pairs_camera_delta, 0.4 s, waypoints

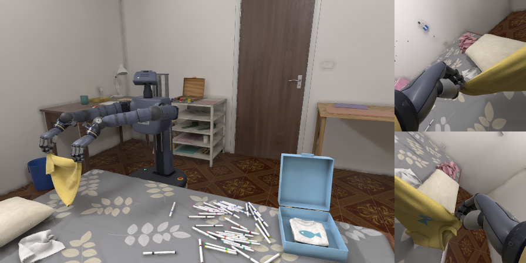R -856 114 1399, -11 99 8, -48 2 -88, 0, tips 16 54 118, 24 54 124, 4 56 125, -12 51 122, -28 53 109. L -625 149 1272, -11 99 8, 48 -2 88, 0, tips 15 -50 120, 23 -57 125, 3 -55 125, -13 -51 122, -28 -53 109. Base. Camera 791, 0 -96 -28

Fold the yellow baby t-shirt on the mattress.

R: position x=+15 y=+20 z=+36 rotation rx=-2.3 ry=-0.3 rz=+1.2 thumb thumb_x=+5 thumb_y=+23 thumb_z=-17 index index_x=-4 index_y=-20 index_z=-10 middle middle_x=+1 middle_y=-12 middle_z=-6 ring ring_x=+0 ring_y=+0 ring_z=+0 little little_x=+0 little_y=+0 little_z=+0 | L: position x=+16 y=+20 z=+36 rotation rx=-1.5 ry=-0.3 rz=+1.1 thumb thumb_x=+7 thumb_y=-31 thumb_z=-20 index index_x=-4 index_y=+23 index_z=-11 middle middle_x=+1 middle_y=+11 middle_z=-6 ring ring_x=+0 ring_y=+0 ring_z=+0 little little_x=+0 little_y=+0 little_z=+0 | base forward=+0 left=+0 turn_left=+0.0
